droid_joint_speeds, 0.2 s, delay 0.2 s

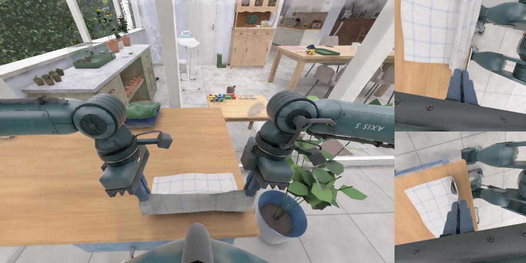R joints 92 49 -85 131 -75 87 -10, 302 -129 968, -14 14 -98, -99 -3 14, 2. L joints 102 50 -96 133 107 -80 -6, 290 127 967, -13 -14 -98, -99 -3 14, 2. Torso joints 364. Base. Head 0 39. Camera 115 0 1303, 78 0 -63, 0 -100 0

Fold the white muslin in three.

[0.00, 0.00, 0.00, -0.01, -0.01, 0.00, 0.00, 0.98, 0.00, -0.01, 0.00, -0.02, 0.00, 0.00, -0.01, 0.98, 0.000, 0.000, 0.000, 0.00, 0.00, 0.00]
